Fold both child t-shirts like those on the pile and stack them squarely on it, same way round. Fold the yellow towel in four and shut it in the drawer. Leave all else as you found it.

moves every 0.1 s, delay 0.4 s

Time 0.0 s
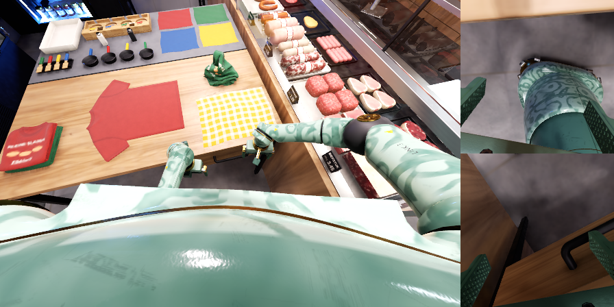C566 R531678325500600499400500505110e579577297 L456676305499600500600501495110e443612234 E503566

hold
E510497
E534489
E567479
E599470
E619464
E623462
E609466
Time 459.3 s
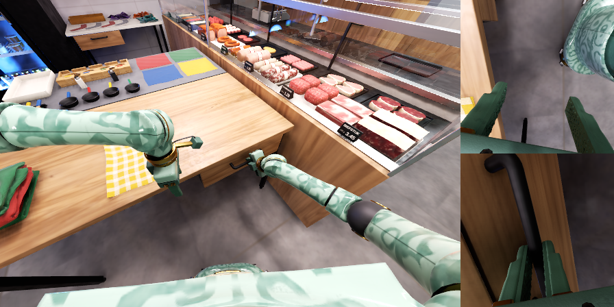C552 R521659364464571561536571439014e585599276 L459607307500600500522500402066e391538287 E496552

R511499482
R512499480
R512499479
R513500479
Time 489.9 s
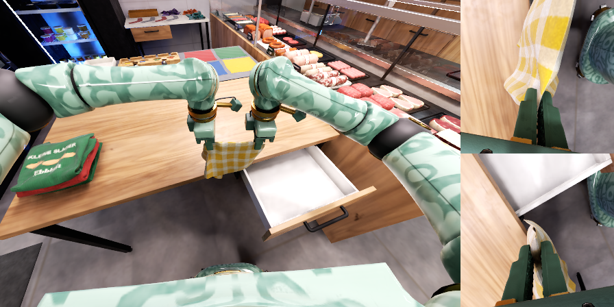C552 R521594332501600505504505400010e587559306 L483593332501600505505505400004e417533301 E496552

B502485481
hold
hold
R498499499500500499500
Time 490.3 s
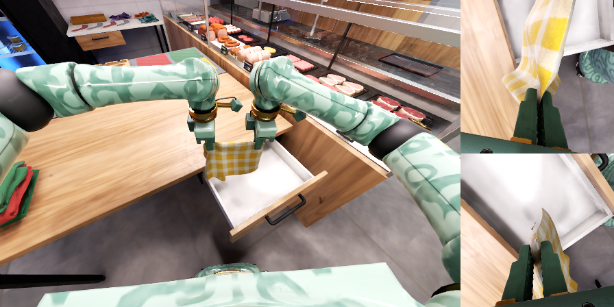C552 R520594332499600505504505400011e585559305 L483593332500600505505505400004e415533301 E496552

hold
hold
hold
hold
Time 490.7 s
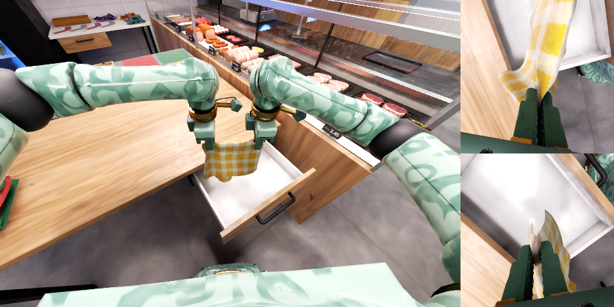C552 R521594332500600505504505400011e587559306 L483593332500600505505505400004e417533301 E496552

hold
hold
hold
hold
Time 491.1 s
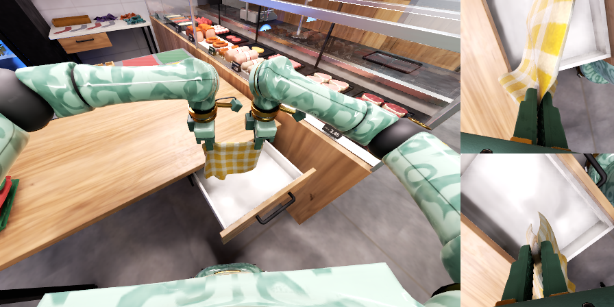C552 R520594332500600505504505400011e586559306 L483593332500600505505505400004e416533301 E496552

hold
hold
hold
hold
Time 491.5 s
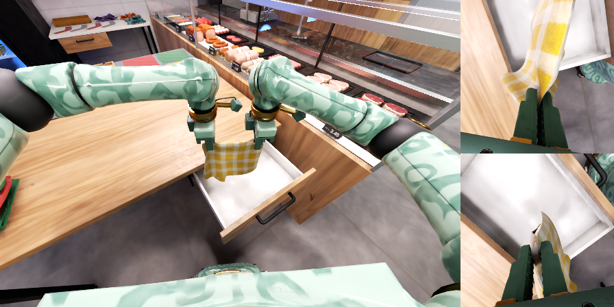C552 R520594332500600505504505400011e586559306 L483593332500600505505505400004e416533301 E496552

hold
hold
hold
hold
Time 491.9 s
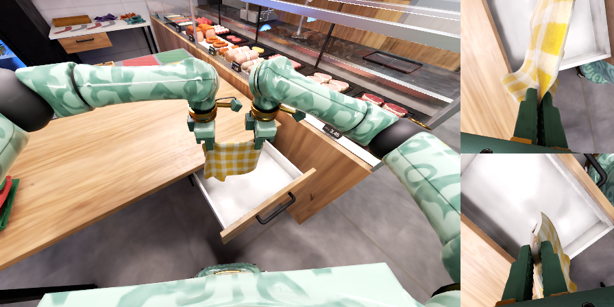C552 R520594332500600505504505400011e586559306 L483593332500600505505505400004e416533301 E496552

hold
hold
hold
hold
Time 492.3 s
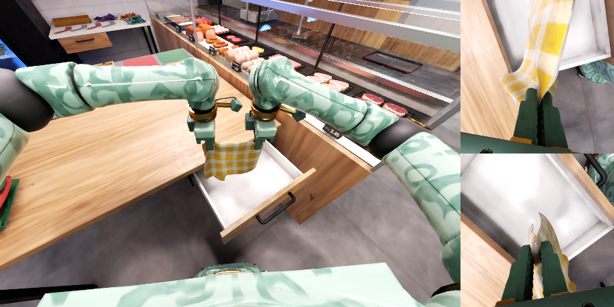C552 R520594332500600505504505400011e586559306 L483593332500600505505505400004e416533301 E496552

hold
hold
hold
hold
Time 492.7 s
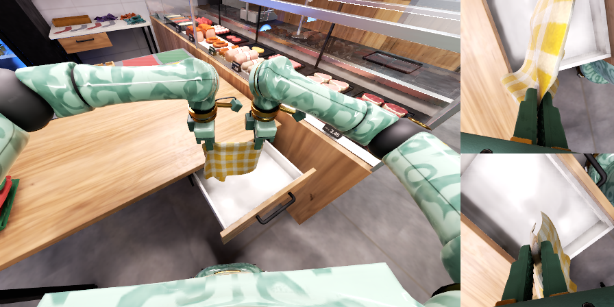C552 R520594332500600505504505400011e586559306 L483593332500600505505505400004e416533301 E496552

hold
hold
hold
hold
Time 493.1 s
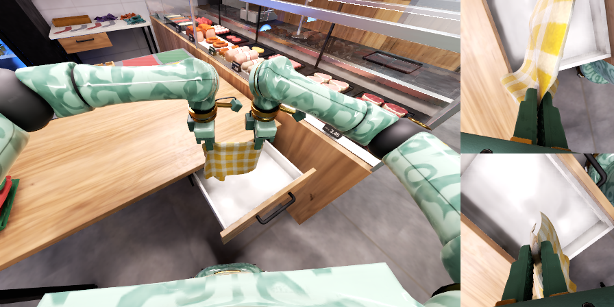C552 R520594332500600505504505400011e586559306 L483593332500600505505505400004e416533301 E496552

hold
hold
R500500500
R501502504500497500500 L501502500500498500500
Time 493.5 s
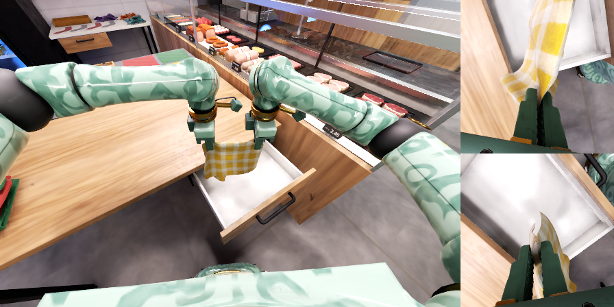C552 R520594332500600505504505400011e586559306 L483593332500600505505505400004e416533301 E496552

R502504510500494500500 L503505502500494500500
R503508515500492500500 L504508503500491500500
R504511519500489500500 L505511504499489500500
R503514520499488500500 L505514504499488500500
R502516520500488500500 L505516504500488500500
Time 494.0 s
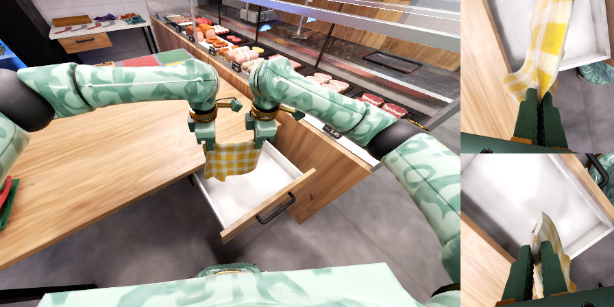C552 R521595334500600505508505400011e586559306 L484594332500600505507505400004e417533301 E496552

R501517518500488500500 L504517504500488500500
R500518516500488500500e485520495 L504518503500488500500
R500519515500490500500 L503519504499490500500
R500520515500492499500 L503520504499492500500
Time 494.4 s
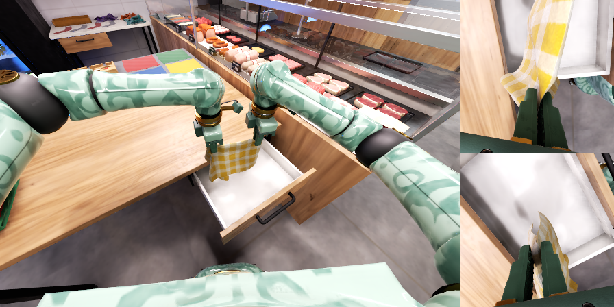C552 R522601342499600503524503403010e583565305 L486599334499600504524504403004e420535302 E496552

R499521514500493499500 L503521503500493500500
R499521512500493500500 L503521502500494499500
R498522510500494500500 L502522502499494499500
R498523510500494499500 L501522503499493499500
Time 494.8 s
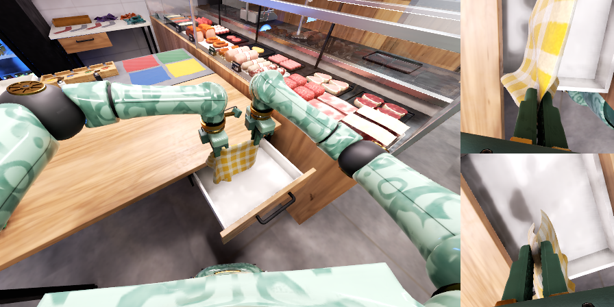C552 R522609350499600502540502408010e576573303 L487608336499600502540502408004e424540303 E496552

R498524509500494499500 L500523503499493500500
R497523507500494500500 L500523502499494500500
R496523506 L499524503
R496523506 L497524504
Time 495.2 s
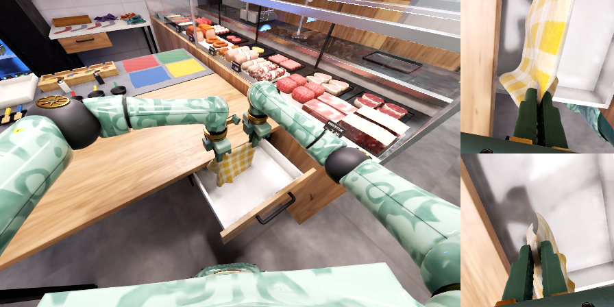C552 R521619355499600500549501413010e570577302 L489618338500600501549501413004e427546303 E496552

R496524505 L496524504501500500500
R497524504 L496523504
R498524504 L496524504
R499523503 L497524504
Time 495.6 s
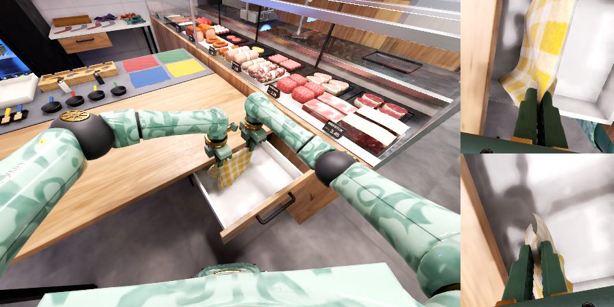C552 R520630359500600500555500417010e564580301 L488629339500600499555500417004e429553302 E496552

R500523499 L500523499502500500500
R504522494502500501500 L504522494502500501500
R507519489503500502500 L507519489502500502500
R510518486503500502500 L510518485503500502500
